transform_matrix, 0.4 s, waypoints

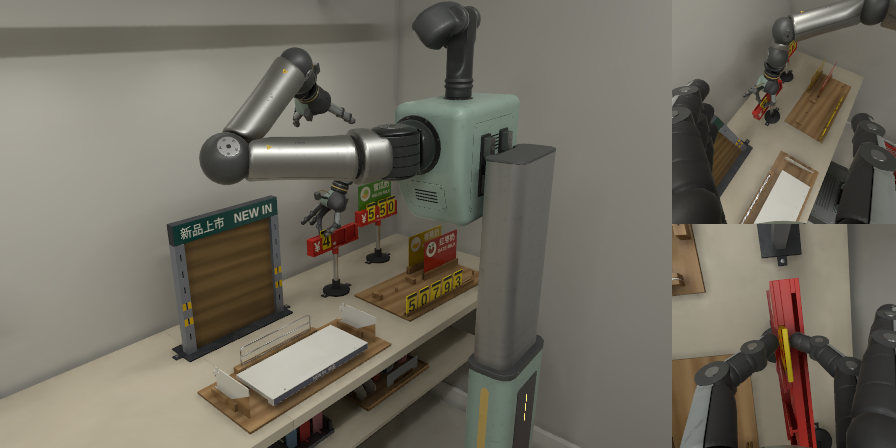R 621 -138 248, 17 36 -92, 98 -12 13, 10, tips 0 -14 144, 23 86 142, 0 13 146, -23 90 139. L 416 72 681, 37 -77 -52, -92 -40 -6, 126, tips 0 76 145, 23 -74 147, 0 -74 147, -23 -74 147. Base. Camera -582 1177 898, 62 -71 -33, -76 -65 -2
right matrix: 0.061 0.984 0.168 0.621 0.927 -0.118 0.356 -0.138 0.371 0.134 -0.919 0.248; gripper: 0.010; thumb: 0.000 -0.014 0.144; index: 0.023 0.086 0.142; middle: 0.000 0.013 0.146; ring: -0.023 0.090 0.139
left matrix: 0.165 -0.915 0.368 0.416 -0.498 -0.399 -0.769 0.072 0.851 -0.056 -0.522 0.681; gripper: 0.126; thumb: 0.000 0.076 0.145; index: 0.023 -0.074 0.147; middle: 0.000 -0.074 0.147; ring: -0.023 -0.074 0.147
base: 0.000 0.000 0.000

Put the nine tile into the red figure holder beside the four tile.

right matrix: 0.061 0.984 0.169 0.602 0.926 -0.119 0.358 -0.152 0.372 0.135 -0.918 0.289; gripper: 0.014; thumb: 0.000 -0.017 0.145; index: 0.023 0.096 0.136; middle: 0.000 0.016 0.147; ring: -0.023 0.099 0.132
left matrix: 0.164 -0.915 0.369 0.416 -0.499 -0.399 -0.769 0.072 0.851 -0.058 -0.522 0.681
